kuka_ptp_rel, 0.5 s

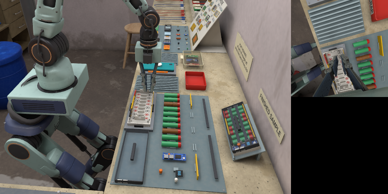R joints 7 13 18 129 -5 39 -74, 377 62 870, 0 1 -100, 100 -2 0, 14. Torso joints 282. Camera 439 -811 1421, -7 82 -57, 100 8 -1

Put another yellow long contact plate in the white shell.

PTP_REL {A1 -0.72, A2 14.11, A3 -2.10, A4 -21.64, A5 -3.63, A6 8.09, A7 -0.72}
